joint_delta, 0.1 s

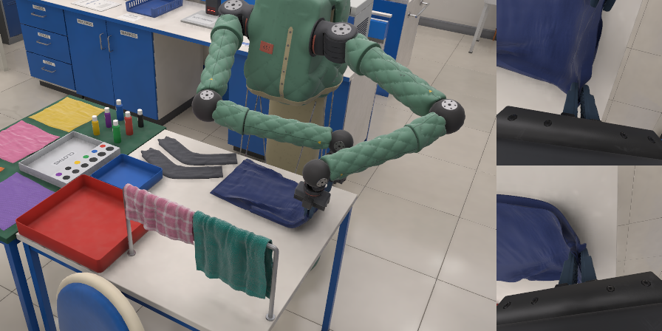R joints 73 -15 -96 87 62 -95 103, 532 415 83, 21 -9 -97, 1 100 -9, 8. L joints 73 67 -89 107 91 -83 40, 666 415 84, -21 -11 -97, -2 99 -11, 6. Torso joints 729. Base. Camera 2047 898 1242, -73 -39 -56, -49 87 4

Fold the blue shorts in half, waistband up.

R510513511524510487505497 L512493504511503483515499 B500500500
